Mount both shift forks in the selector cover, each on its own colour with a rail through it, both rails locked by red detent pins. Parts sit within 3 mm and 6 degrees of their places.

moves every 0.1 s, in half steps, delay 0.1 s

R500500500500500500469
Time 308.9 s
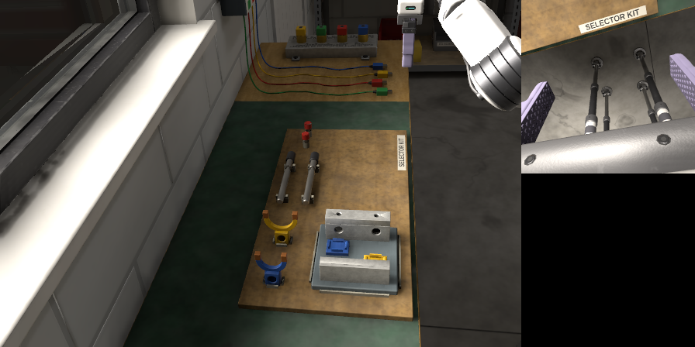C534 R565629536501600501522499598110e586603455

R497502497500498500500
R490504491500494500500
R479508480500484500500
R467514468500476500500
R457518459500470500500
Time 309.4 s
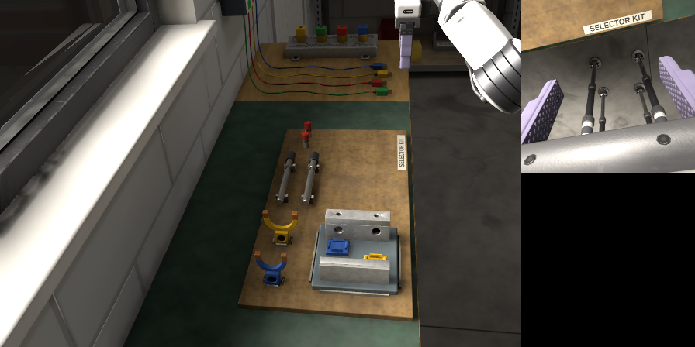C534 R562630533501600501514499599084e587603454

R451522455500464500500
R449522454500462500500
R448522452498462501500e521502483
R446522453498462501500e520500485
R446522453501462502500e516504487
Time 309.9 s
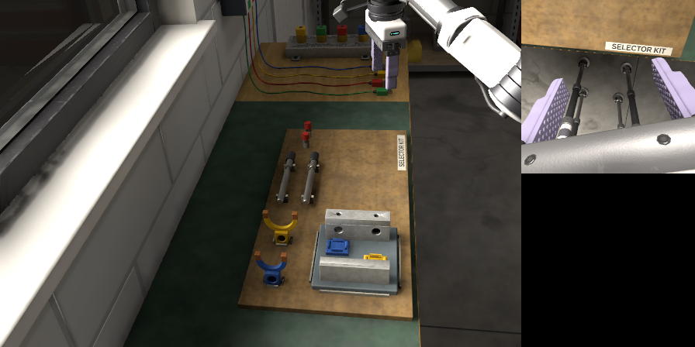C534 R549636521501600500482500598079e591606448

R448522452501462502500
R448522452500464500500
R448522452498464501500
R448522452498462501500
R448522452499462503500
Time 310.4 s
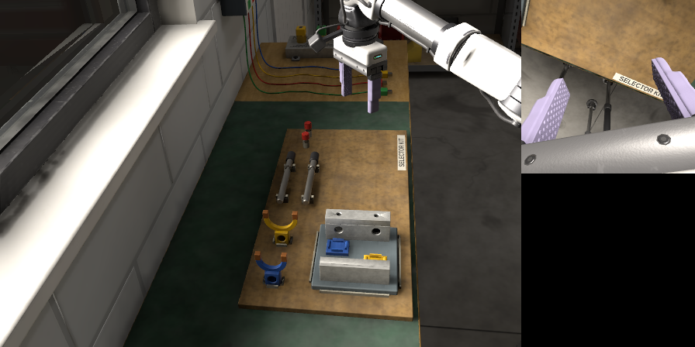C534 R536642508501600500450500587079e594607446

R448522452501462502500
R448522452501462502500
R448522452500462500500
R448522452498464501500
R446522453498464501500
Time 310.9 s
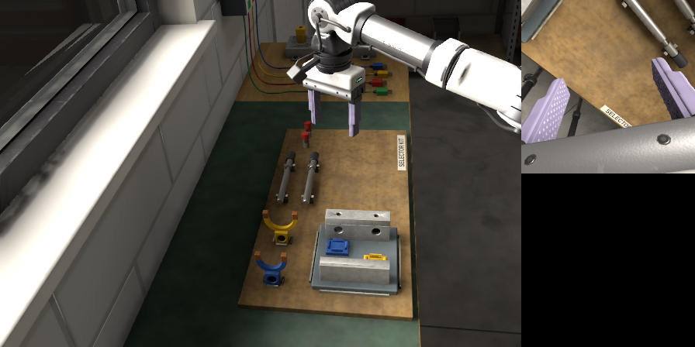C534 R522648495501600501423500564079e593609445

R449522454501464502500
R452520457501466502500
R455520458498466501500
R452522457498466501500
R455524458500468500500
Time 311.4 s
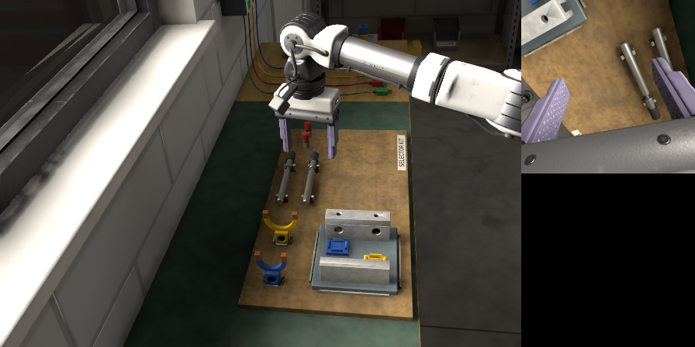C534 R509653483501600500407501536079e589611447

R461522462501472502500
R468518470499478503500
R474514478498488501500
R473518476500494500500
R463526468
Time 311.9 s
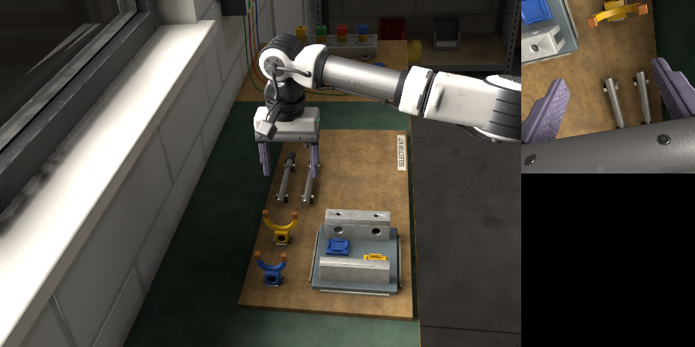C534 R500658475500600500402500518079e585614449

R462528466
R472522473
R483512485
hold
hold
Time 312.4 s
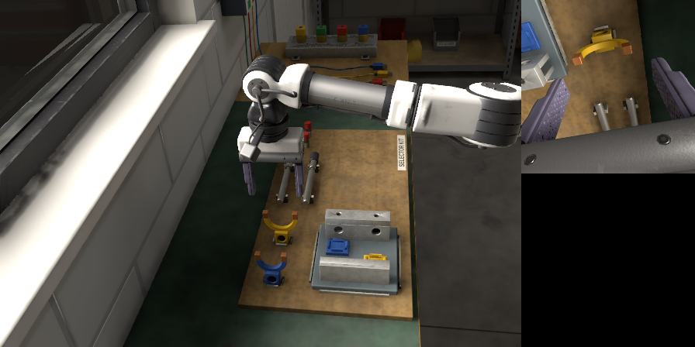C534 R493664468500600500401500517079e580618452

R502502499
R503508497
R504520494500502500500
R505534491
R506544489
R504548494
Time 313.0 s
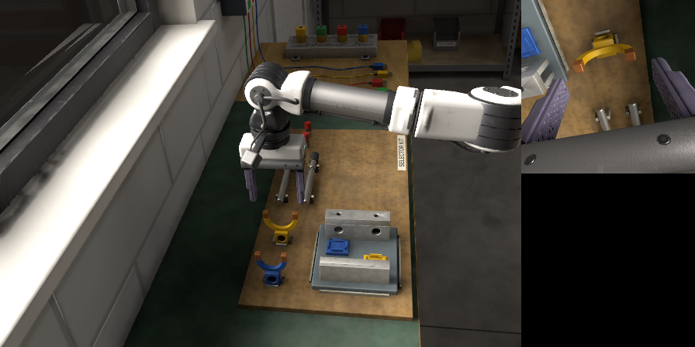C534 R494668467500600500402500518079e581620450

R501546497
R500536500
R500526500
R500516500
hold
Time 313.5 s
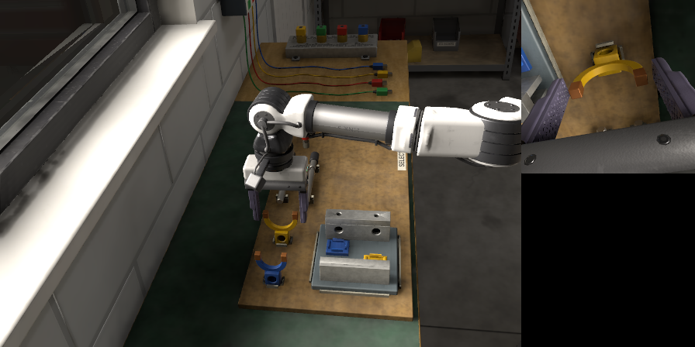C534 R495678466500600500402500518079e582625448

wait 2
R500498500500500500460
R500500500500500500460
R500500500500500500460
hold
R500500500500500500460
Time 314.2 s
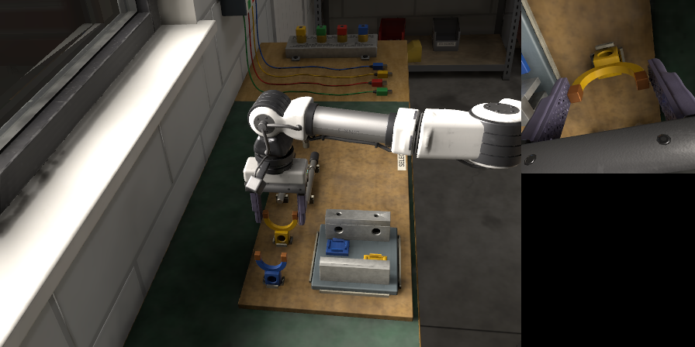C534 R495679466500600500402500518067e582625448

R500500500500500500490
R500494500500500500490
R500484500500500500490
R500462500
R502440499
R509430496
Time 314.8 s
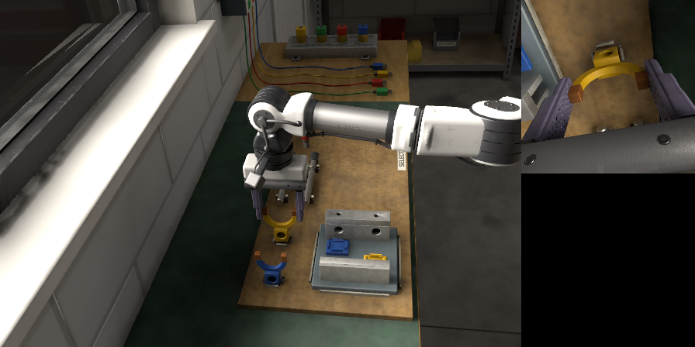C534 R495675466500600500402500518066e582624449

R521432489
R541450474
R566470460
R583488449
R589496449e587486449
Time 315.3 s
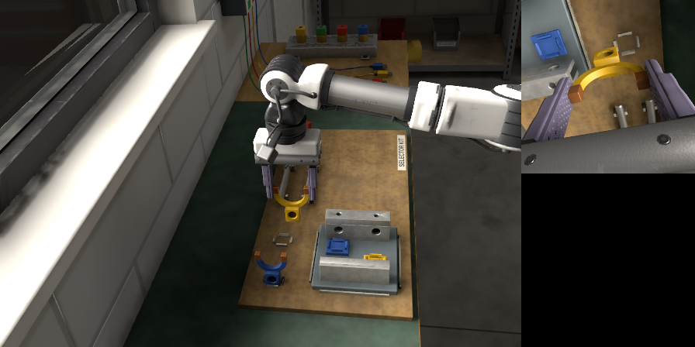C534 R503661461500600500402500518066e590616445

R589500449
R590502446
R587502447
R578502453
R561500464
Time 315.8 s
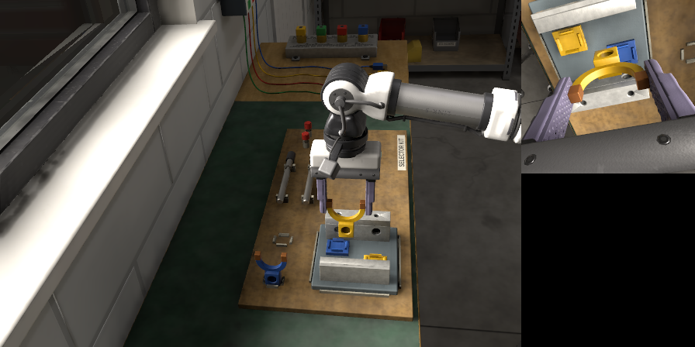C534 R526661448499600500402499518066e614615433

R540500477
R521500487
hold
R502500499
hold
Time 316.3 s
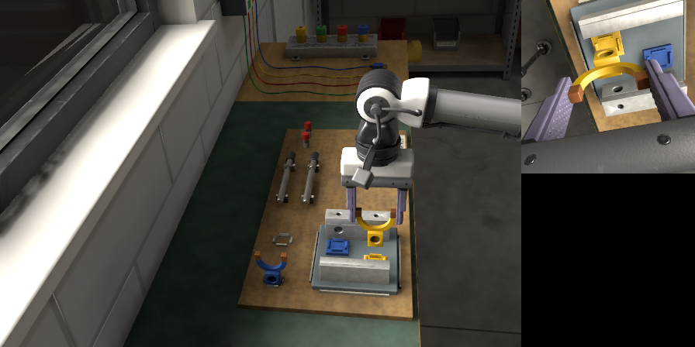C534 R536661442500600500402500518066e623615430

hold
R501512502
R501528502
R501542502
R501548502
R501540502
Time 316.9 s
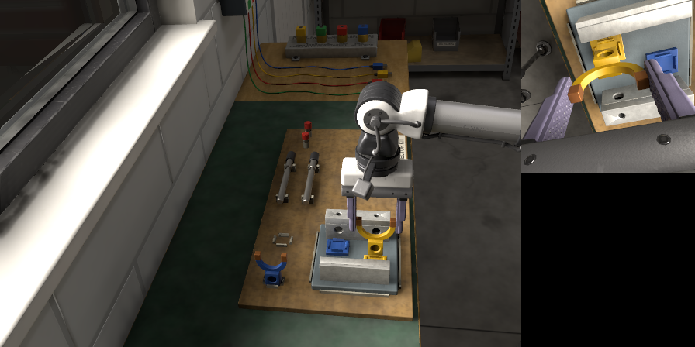C534 R536668443500600500402500518066e624618429

R500526500
R500516500
R500512500
R500508500
hold
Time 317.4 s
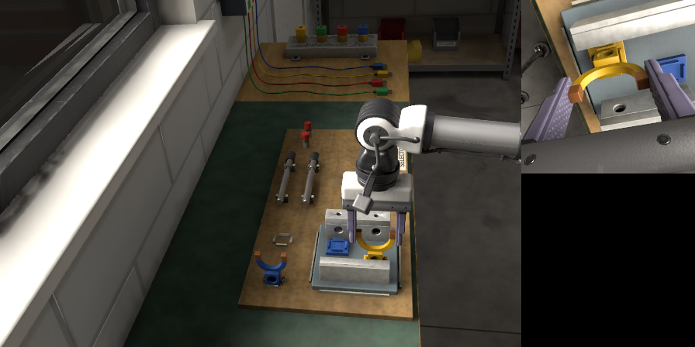C534 R536674443500600500402500518066e624621428

hold
R500500500
hold
hold
hold
R500500500500500500512
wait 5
